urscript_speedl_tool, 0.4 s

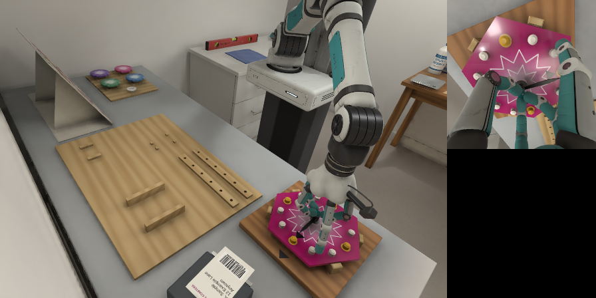R 270 498 423, 0 100 -1, -86 0 51, 8, tips 0 -12 131, 89 -29 145, 7 10 132, -7 10 132, -89 -29 145. Base. Camera 1378, 5 60 80, 100 -8 0

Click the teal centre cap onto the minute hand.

speedl(in_tool([0.003, -0.001, -0.023, 0.00, 0.00, 0.00]), a=5)
rq_move(255)
set_thumb([0.000, 0.000, 0.000])
set_index([0.000, 0.000, 0.000])
set_middle([0.000, 0.000, 0.000])
set_ring([0.000, 0.000, 0.000])
set_little([0.000, 0.000, 0.000])
set_base([0.000, 0.000, 0.000])
